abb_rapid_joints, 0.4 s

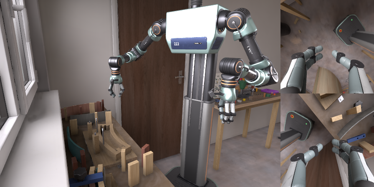R joints -20 56 115 50 -88 79, 330 -413 1003, -4 -4 -100, 53 -85 1, 24, tips 0 -21 145, 12 20 147, -12 20 147. L joints -19 27 131 27 -108 60, 306 305 1015, -1 -1 -100, -75 -66 1, 23, tips 0 21 145, 12 -19 146, -12 -19 146. Torso joints 911. Base. Camera 1100 525 1320, -71 -66 -25, -68 74 -1
T_ROB_R: MoveAbsJ [-20.1,55.5,115.5,50.0,-88.0,78.7], vmax, fine, tool0;
T_ROB_R: g_MoveTo 23.5;
T_ROB_R: Set_thumb [0.0,-20.7,145.2];
T_ROB_R: Set_index [11.5,19.9,146.5];
T_ROB_R: Set_middle [-11.5,19.9,146.5];
T_ROB_L: MoveAbsJ [-18.7,26.9,130.7,27.1,-108.1,59.6], vmax, fine, tool0;
T_ROB_L: g_MoveTo 23.3;
T_ROB_L: Set_thumb [0.0,21.0,145.2];
T_ROB_L: Set_index [11.5,-19.5,146.4];
T_ROB_L: Set_middle [-11.5,-19.5,146.4];
Set_torso [911.4];
Set_base [0.0,0.0,0.0];

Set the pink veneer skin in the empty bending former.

T_ROB_R: MoveAbsJ [-19.5,54.6,115.4,49.4,-88.9,78.3], vmax, fine, tool0;
T_ROB_R: g_MoveTo 23.8;
T_ROB_R: Set_thumb [0.0,-21.0,145.3];
T_ROB_R: Set_index [11.5,20.1,146.3];
T_ROB_R: Set_middle [-11.5,20.1,146.3];
T_ROB_L: MoveAbsJ [-18.5,27.0,130.4,27.3,-107.9,59.6], vmax, fine, tool0;
T_ROB_L: g_MoveTo 24.2;
T_ROB_L: Set_thumb [0.0,21.8,145.2];
T_ROB_L: Set_index [11.5,-19.4,146.3];
T_ROB_L: Set_middle [-11.5,-19.4,146.3];
Set_base [-14.0,-95.9,7.8];
